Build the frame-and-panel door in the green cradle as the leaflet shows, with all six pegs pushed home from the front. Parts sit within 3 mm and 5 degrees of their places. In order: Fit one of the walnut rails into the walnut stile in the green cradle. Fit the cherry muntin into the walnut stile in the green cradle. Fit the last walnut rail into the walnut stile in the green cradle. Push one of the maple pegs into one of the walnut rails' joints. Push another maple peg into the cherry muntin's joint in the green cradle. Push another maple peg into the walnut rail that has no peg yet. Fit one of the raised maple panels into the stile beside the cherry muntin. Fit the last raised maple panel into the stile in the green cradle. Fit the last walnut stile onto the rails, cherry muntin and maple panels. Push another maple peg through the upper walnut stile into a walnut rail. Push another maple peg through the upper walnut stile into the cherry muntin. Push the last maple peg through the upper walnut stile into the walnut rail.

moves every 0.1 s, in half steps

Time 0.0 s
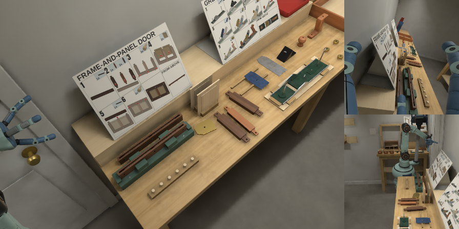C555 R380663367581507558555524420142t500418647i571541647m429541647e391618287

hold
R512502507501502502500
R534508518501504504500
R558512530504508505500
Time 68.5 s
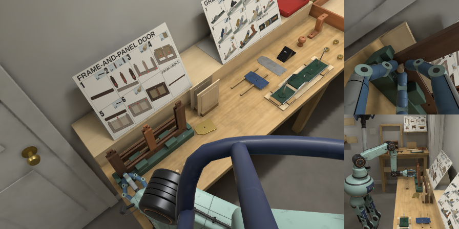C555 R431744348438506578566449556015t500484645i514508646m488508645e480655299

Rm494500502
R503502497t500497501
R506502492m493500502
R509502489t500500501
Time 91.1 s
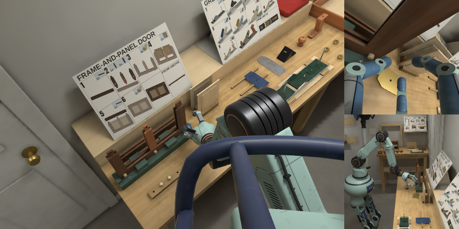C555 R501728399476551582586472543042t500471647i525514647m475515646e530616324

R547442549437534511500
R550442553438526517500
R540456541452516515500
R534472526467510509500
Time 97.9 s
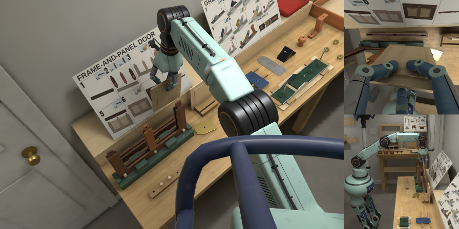C555 R474676403479597492597522512016t500485646i514510647m487508650e528628333

R428452441
R431454438
R432456436
R433456431
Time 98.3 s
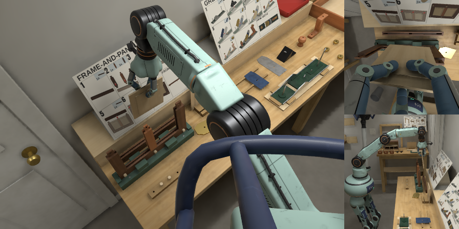C555 R459666390479597492597522512016t500485646i514510647m487508650e522624326

R435460429498500499500
R436462426
R438472426498500499500
R444486433498500499500
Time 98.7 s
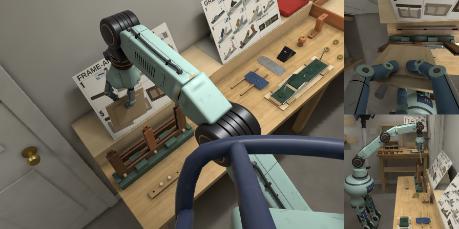C555 R445659374480598491597521511016t500485646i514510647m487508650e515621319

R453502444498500499500
R472518468498500499500
R490526486
R499518496
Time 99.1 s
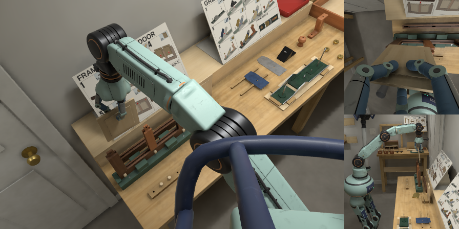C555 R440664368481598490597520511016t500485646i514510647m487508650e512620315

hold
R501500502
hold
hold
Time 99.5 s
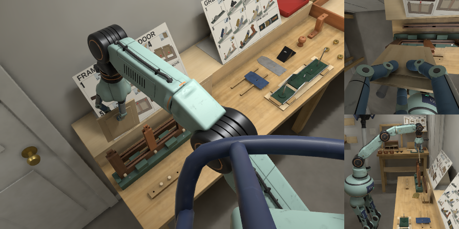C555 R440664368481598490597520511016t500485646i514510647m487508650e513620315

R502496493495496495500
R503494489490492488500
R501496489490492488500
R502498491493494491500
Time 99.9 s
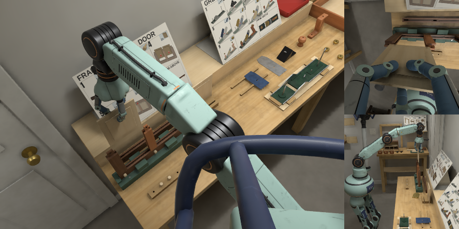C555 R441663366488598484598514515016t500485646i514510647m487508650e508627318

R503498495496496495500
R503498497
hold
hold
R500500500
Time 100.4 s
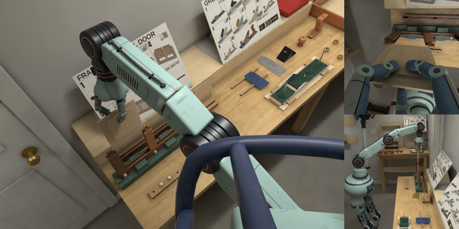C555 R441663365490598483598513516016t500485646i514510647m487508650e506630319

R498504499499500498500
R498506499
R498510499499500498500
R499510498
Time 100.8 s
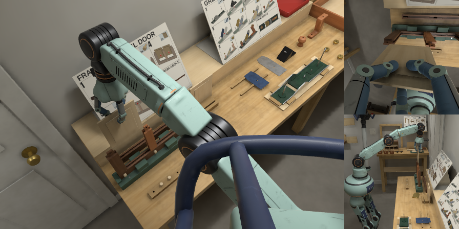C555 R441664365491598482598512516016t500485646i514510647m487508650e506631320

R500512500
R502510499
R502510499
R500510500
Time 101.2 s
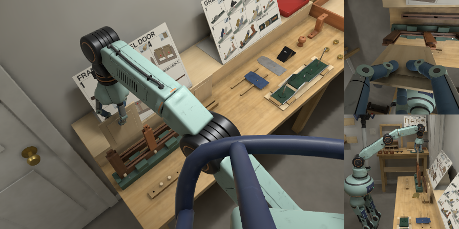C555 R441666365491598482598512516016t500485646i514510647m487508650e507629319

R500512500
R500510500
R500510500
R500510500
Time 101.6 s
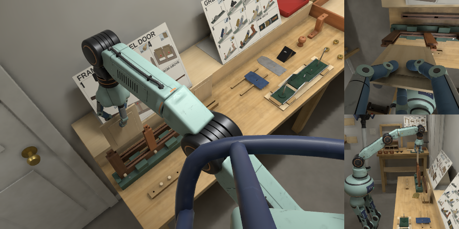C555 R441669365491598482598511516016t500485646i514510647m487508650e507627318

R500510500
R502510499
R502510499
R500510500
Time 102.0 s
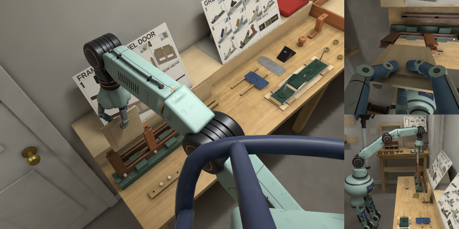C555 R441672365491598482598512516016t500485646i514510647m487508650e508626318

R500510500
R500510500
hold
hold
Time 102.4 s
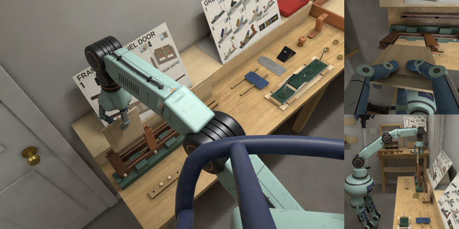C555 R441673365491598482598512516016t500485646i514510647m487508650e508626317

hold
R500514500
R502532499
R502546499
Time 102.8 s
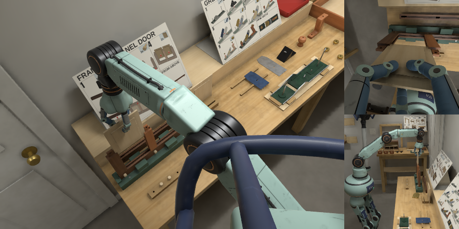C555 R441678365491598482598512516016t500485646i514510647m487508650e509625317

R501552498
R499558498
R500560500
R502560499
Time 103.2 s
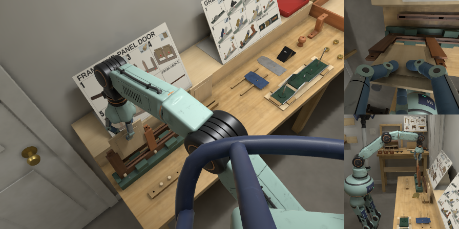C555 R441691365491598482598511516016t500485646i514510647m487508650e509624317

R502560499
R502556499
R502550499
R502538499
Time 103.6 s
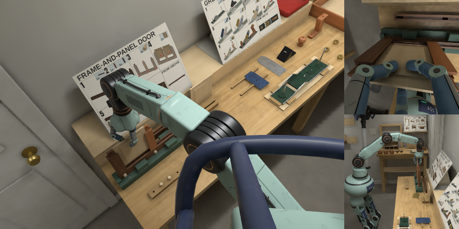C555 R441703365491598482598512516016t500485646i514510647m487508650e509626318

R500530500
R500522500
R500516500
R500512500
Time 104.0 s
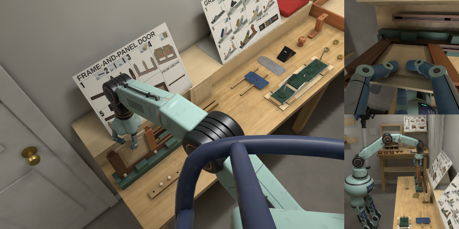C555 R441707365491598482598512516016t500485646i514510647m487508650e508627318

R500512500
hold
hold
hold
R502500499t500499501i500499500m507495497
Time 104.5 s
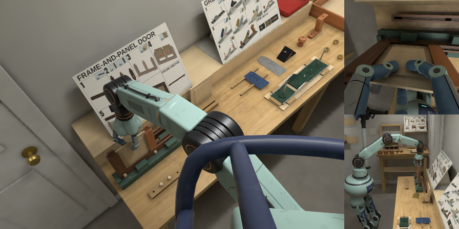C555 R441709365491598482598512516016t500485646i514510647m487508650e508627319

Rt500499500i499500500m501500500
Rt500498500i502502500m498501500
Rt500497499i503503500m497502499
Rt500490500i509506500m488507498
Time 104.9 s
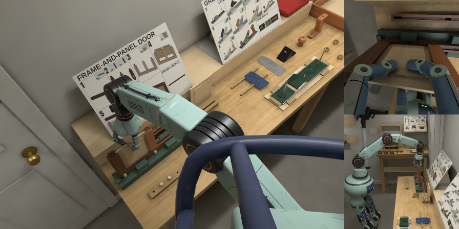C555 R441709365491598482598512516023t500481646i517511647m484510650e508627319

Rt500488500i510505500m488507497
Rt500494501i507503500m493504498
Ri502500500m499500499
Ri499499500m501499499
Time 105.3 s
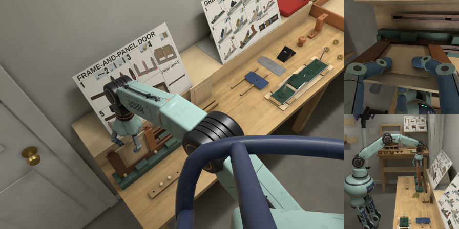C555 R441709365491598482598512516040t500473647i525514647m475515647e508627319

hold
hold
R498474501t500498500i501501500m499500500
R501446502
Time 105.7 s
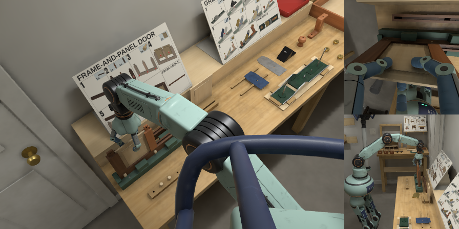C555 R441705365491598482598512516040t500472647i524514647m476514647e508627318

R508424508502500499500
R519420517505498496500i501500500
R539434537509498495500
R561456556512498492500
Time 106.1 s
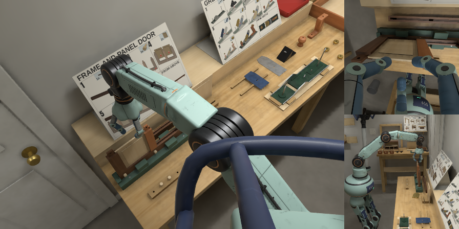C555 R448690371494599487598509517041t500471647i525515647m475514647e512623317

R572476563512498490500
R574486565513498488500
R576494566513500488500
R576498564514500490500
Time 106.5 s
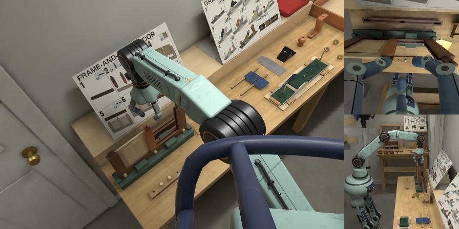C555 R464687385501600497598499518041t500471647i525514647m475514647e517621320

R578502563514498490500
R576504564513498488500
R574508565515500487500
R571514568515500487500
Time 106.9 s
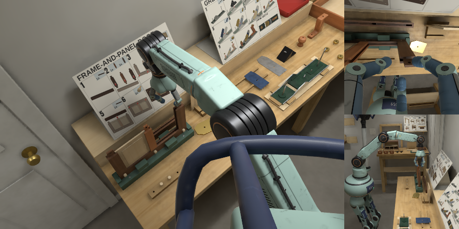C555 R481689400509599507598489518041t500471647i525515647m475514647e523620324

R567520571516500489500
R564526572516500489500
R559530571516500489500
R558536573518500491500
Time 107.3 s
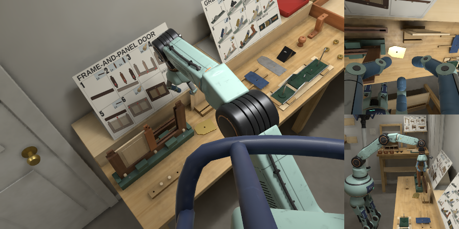C555 R495695416517597518597480516041t500471647i525515647m475514647e526624329

R556542574518498491500
R551542571518498491500
R542538563516500491500
R535532552513500494500
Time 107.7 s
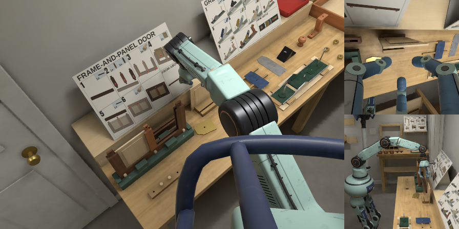C555 R506703431523593529595472514041t500471647i525515647m475514647e529630335

R528526540511500495500
R519518530509500495500
R509510516
R504502505
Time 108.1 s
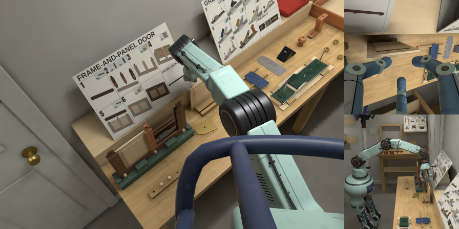C555 R510706436525591533594470512041t500471647i525515647m475514647e529634338

hold
hold
R496516509
R493532521501500502500
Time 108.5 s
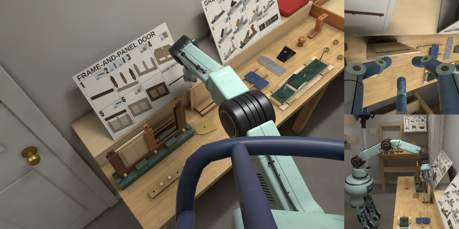C555 R509708437525591533594470512041t500471647i525515647m475514647e529635339

R494552522
R495560520
R497560511
R499552504
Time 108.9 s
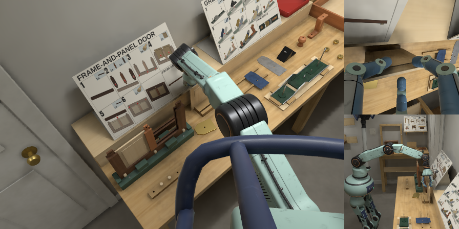C555 R508720441525591533595470512041t500471647i525515647m475514647e528644343

R500540500
R499528498
R499514498
R500504500
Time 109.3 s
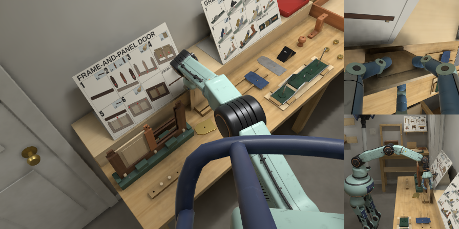C555 R508725441525591533595470512041t500471647i525515647m475514647e528646344

hold
hold
Rt500510500i491495500m508496500
Rt500511500m507496502
Ri491495499m507496501
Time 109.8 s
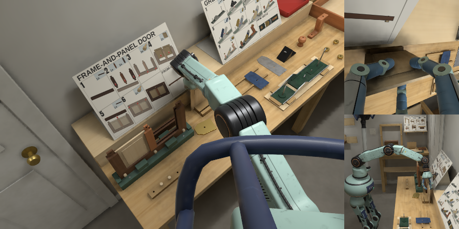C555 R509726441524591533595470512028t500479647i520511647m480512647e528646344

Rm508496500
Ri498499500m509495499
Rm508495499
Rt500501499m510494497
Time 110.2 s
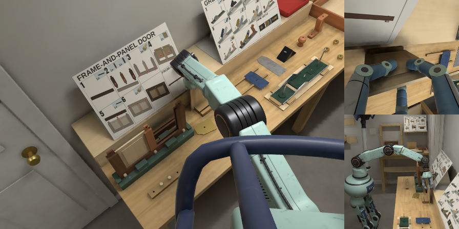C555 R509725441524591533595470512019t500482647i516509647m486508649e528646344

Rt500502499i498500500m511493496
Rt500504498i497500499
Rt500505498i495500499
Rt500506497i494501498
Rt500507497i493501498
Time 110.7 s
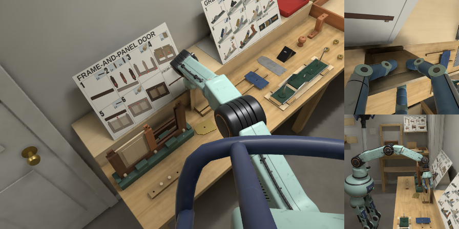C555 R509725441525591533595470512018t500482647i515508647m487507649e528646344

Rt500501500i499501499m505497497
Rt500502500i499501499m507496495
Ri498501499
Rt500504499i497501499
Rt500504498i496501499
Rt500505498i495501499m507496496
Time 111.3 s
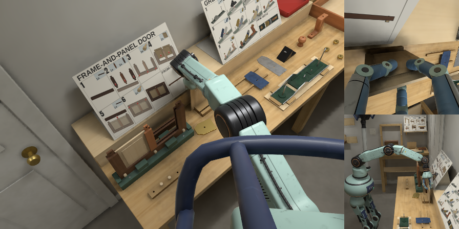C555 R509726441524591533595470512018t500483647i515509646m487508648e528646344

hold
hold
hold
hold
R500472500
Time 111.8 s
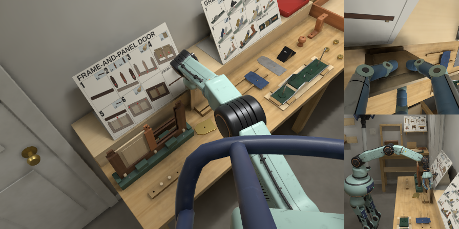C555 R509725441525591533595470512017t500484647i515509647m486509648e528646344

R498442499
R491414490499500498500
R481406478
R468406465499498498500
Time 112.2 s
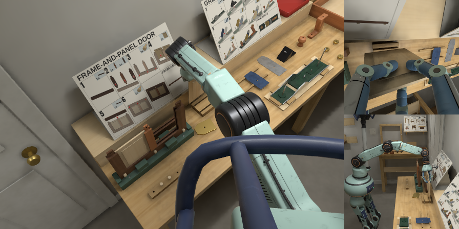C555 R506707438525591533594470512017t500484646i515509647m486509648e527640340

R456412452
R449418444498498499500
R450424439
R450426439498498499500
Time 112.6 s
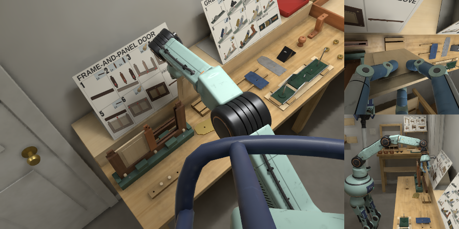C555 R495689425525591533594469514017t500484646i515509647m486509648e524628332

R447426438498498499500
R447428436
R446428434
R448432432498498499500
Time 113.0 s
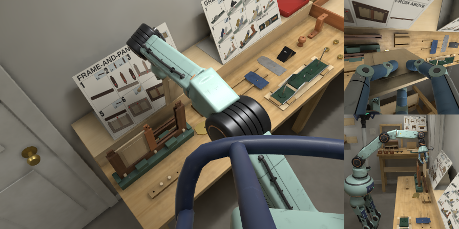C555 R484674411525591533594469515017t500484646i515509647m486509648e521621323

R447434430
R449436427498500499500
R452440424498502499500
R459458428495504497500
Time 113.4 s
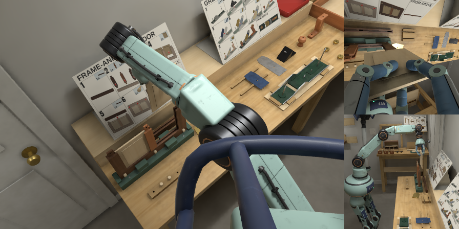C555 R473661395526591531593468516017t500484646i515509647m486509648e517616315

R466478439493504496500
R479506462
R489524482
R496518495
